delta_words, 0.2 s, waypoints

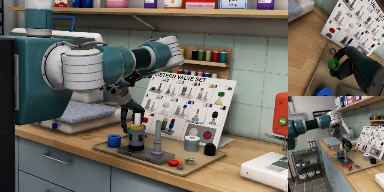R -37 408 1561, 0 100 1, 69 -1 72, 40, tips 15 19 124, 24 73 125, 6 75 125, -10 40 61, -21 39 55. Base. Camera 469, 1 17 99, 100 -4 0

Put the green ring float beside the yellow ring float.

R right 3 up 55 near 15 ccw 1 close 14t501513498i499494499m500492498r500500497l500500498 B500500500
